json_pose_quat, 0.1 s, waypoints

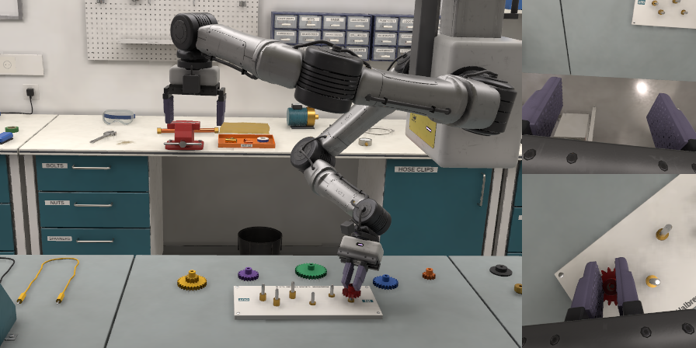R 252 103 64, 35 60 -72, 87 -50 1, 17. L 614 167 466, 0 0 -100, -99 12 0, 94. Camera 552 1506 746, -5 -96 -29, -100 5 2
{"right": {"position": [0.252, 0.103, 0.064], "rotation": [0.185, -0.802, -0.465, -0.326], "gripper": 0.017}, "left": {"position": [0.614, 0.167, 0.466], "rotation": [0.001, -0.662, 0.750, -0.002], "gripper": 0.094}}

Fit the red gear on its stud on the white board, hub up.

{"right": {"position": [0.251, 0.104, 0.056], "rotation": [0.189, -0.801, -0.468, -0.323], "gripper": 0.000}}
